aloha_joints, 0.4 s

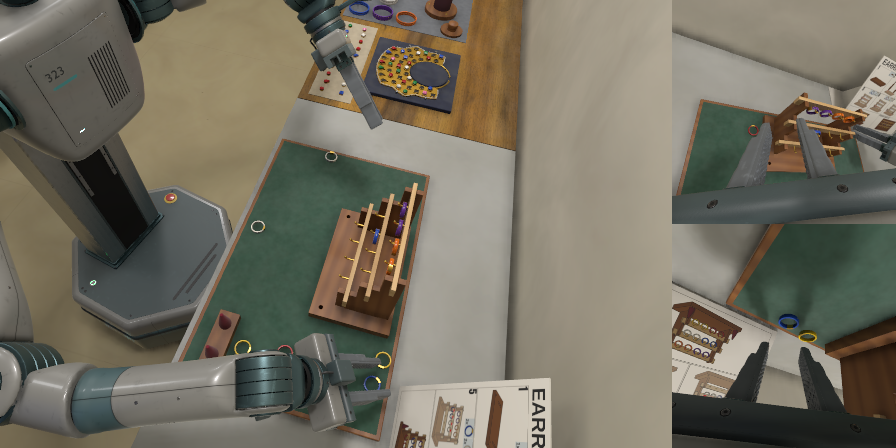R joints 75 37 -68 72 84 -54 -13, 863 -202 71, 53 47 -71, -67 74 0, 42. L joints 103 51 -82 125 65 -74 109, 658 178 263, 72 -23 -65, 25 -79 55, 35. Torso joints 580. Base. Camera 826 -407 828, -19 50 -84, 89 45 7
[1.806, 0.882, -1.440, 2.181, 1.128, -1.290, 1.895, 0.28, 1.317, 0.645, -1.188, 1.258, 1.458, -0.945, -0.219, 0.33, 0.580, 0.000, 0.000, 0.000]

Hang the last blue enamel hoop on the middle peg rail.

[1.806, 0.882, -1.440, 2.181, 1.128, -1.291, 1.895, 0.28, 1.273, 0.643, -1.188, 1.254, 1.444, -0.909, -0.233, 0.33, 0.580, 0.000, 0.000, 0.000]
